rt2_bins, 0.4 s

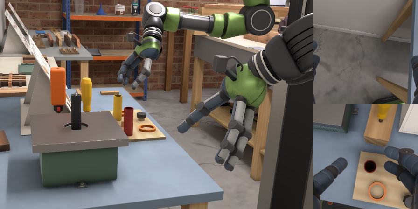R 431 -295 186, 54 -5 -84, -10 -100 0, 52, tips 0 -35 146, 12 34 147, -12 34 147. L 647 243 221, 59 -17 -79, -27 -96 1, 126, tips 0 75 145, 12 -74 147, -12 -74 147. Base. Camera 1111 682 466, -60 -75 -28, -78 62 5

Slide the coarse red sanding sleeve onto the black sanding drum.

0 125 127 99 128 128 129 149 128 128 128 128 128 128 128 128 128 128 128 128 128 128 128 0 128 128 128 128 128 128 128 128 128 128 128 128
